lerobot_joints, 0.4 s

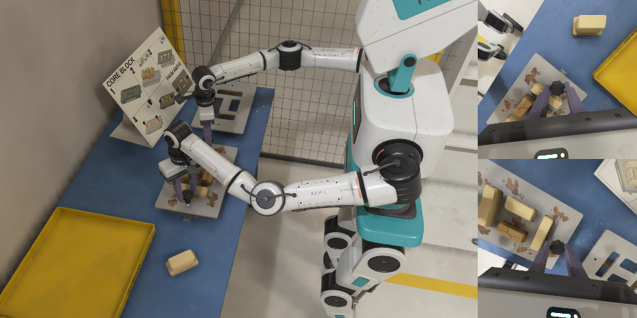R joints 84 10 -84 48 -98 89 -161, 608 -105 923, 0 0 -100, 32 -95 0, 37. L joints 69 9 -46 50 -133 104 164, 613 155 923, 0 0 -100, 68 73 0, 37. Torso joints 393. Base. Camera 300 920 1942, 13 -67 -73, -98 -19 0
{"right_j1.pos": 84.0, "right_j2.pos": 9.6, "right_j3.pos": -84.2, "right_j4.pos": 47.5, "right_j5.pos": -97.5, "right_j6.pos": 89.5, "right_j7.pos": -161.0, "right_grip.pos": 29, "left_j1.pos": 69.3, "left_j2.pos": 9.1, "left_j3.pos": -45.9, "left_j4.pos": 50.1, "left_j5.pos": -132.9, "left_j6.pos": 104.1, "left_j7.pos": 163.9, "left_grip.pos": 29, "t1.pos": 392.9, "forward.pos": 0.0, "left.pos": 0.0, "turn_left.pos": 0.0}

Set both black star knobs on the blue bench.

{"right_j1.pos": 81.6, "right_j2.pos": 22.9, "right_j3.pos": -80.1, "right_j4.pos": 71.5, "right_j5.pos": -99.3, "right_j6.pos": 93.7, "right_j7.pos": -119.8, "right_grip.pos": 22, "left_j1.pos": 62.2, "left_j2.pos": 19.0, "left_j3.pos": -43.2, "left_j4.pos": 72.2, "left_j5.pos": -129.3, "left_j6.pos": 112.5, "left_j7.pos": 157.4, "left_grip.pos": 0, "t1.pos": 392.4, "forward.pos": 0.0, "left.pos": 0.0, "turn_left.pos": 0.0}
